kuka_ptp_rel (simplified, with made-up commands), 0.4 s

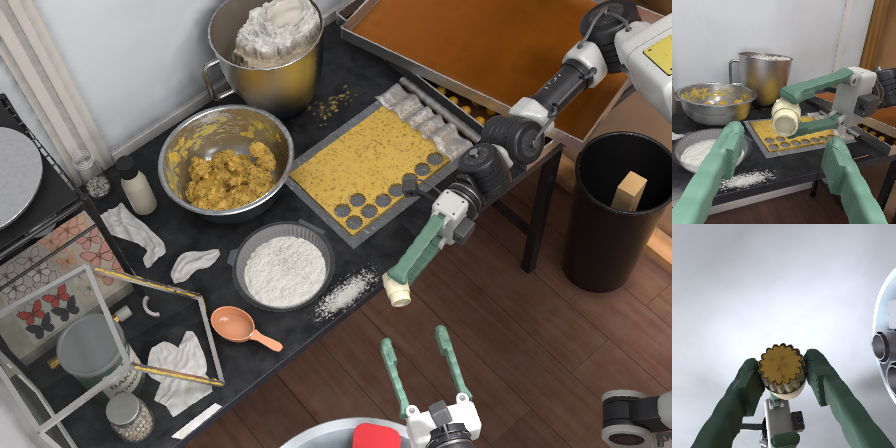R joints 70 63 -61 122 1 4 -35, 585 -138 969, 53 84 -5, 3 -8 -100, 36. L joints 88 45 -79 119 -1 -3 -123, 556 -22 978, 34 -94 -6, -94 -34 -6, 70. Torso joints 345. Camera 523 519 2186, 12 -53 -84, -99 -10 -8

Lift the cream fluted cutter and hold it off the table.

R: PTP_REL {A1 0.81, A2 -3.09, A3 0.11, A4 -1.90, A5 -0.34, A6 1.57, A7 3.15}
R: GRIP(31.7)
L: PTP_REL {A1 -1.49, A2 -0.53, A3 0.46, A4 -2.04, A5 1.92, A6 2.85, A7 1.55}
